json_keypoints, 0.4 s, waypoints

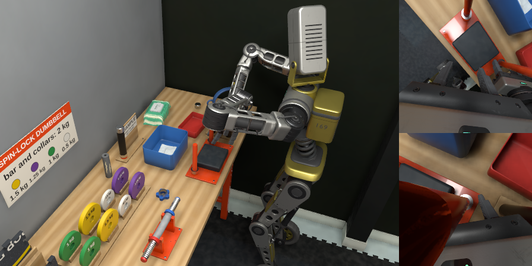R 427 28 45, 36 30 -88, 64 -76 0, 58. L 309 134 164, 20 17 -97, 65 -76 0, 58. Base. Camera -42 1367 1183, 29 -73 -62, -92 -39 2
{"right": {"points": [384.3, -7.9, 151.1, 402.4, 58.1, 45.1, 452.4, -1.3, 45.2]}, "left": {"points": [285.1, 113.8, 279.4, 334.1, 103.9, 163.6, 283.8, 163.3, 163.4]}, "base": [0.0, 0.0, 0.000]}

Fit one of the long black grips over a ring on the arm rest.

{"right": {"points": [350.8, -32.7, 283.7, 368.1, 20.4, 170.1, 403.1, -52.2, 170.1]}, "left": {"points": [285.0, 113.9, 279.2, 334.0, 104.0, 163.4, 283.8, 163.4, 163.2]}, "base": [0.1, 0.1, 0.000]}
